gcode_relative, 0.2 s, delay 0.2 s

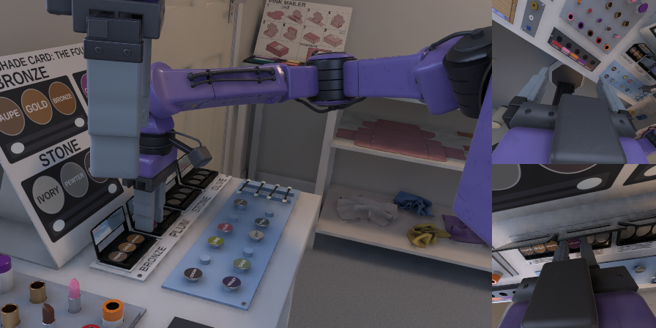R 508 -368 21, 0 0 -100, -40 -92 0, 25. L 514 0 294, 0 0 -100, 0 -100 0, 94. Base. Camera 480 336 409, -16 -92 -37, -99 13 10

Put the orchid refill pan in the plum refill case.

T1 G91 G1 X-0.3 Y0.2 Z-0.1 A0.0 B0.0 C0.0 S40.1
